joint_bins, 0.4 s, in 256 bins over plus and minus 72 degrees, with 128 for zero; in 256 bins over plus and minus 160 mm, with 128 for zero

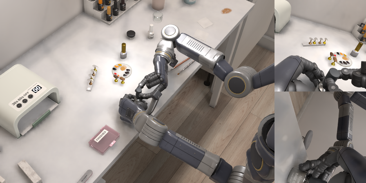R joints -15 49 29 43 50 -108 -170, 558 43 61, 37 84 -40, -90 42 4, 13, tips 15 32 124, 25 58 126, 6 61 124, -10 43 56, -22 42 51. L joints -47 16 55 91 32 -55 14, 563 54 22, 21 -78 -59, -97 -26 0, 25, tips 16 -26 124, 24 -65 125, 7 -66 125, -10 -43 56, -22 -42 51. Torso joints 481. Camera 95 770 1052, 36 -55 -75, -81 -59 4

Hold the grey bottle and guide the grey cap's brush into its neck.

128 128 128 127 128 128 127 0 128 128 128 128 128 128 128 128 128 128 128 128 128 128 128 128 128 128 128 128 128 128 27 128 128 128 128 128 128 128 128 128 128 128 128 128 128 128 128
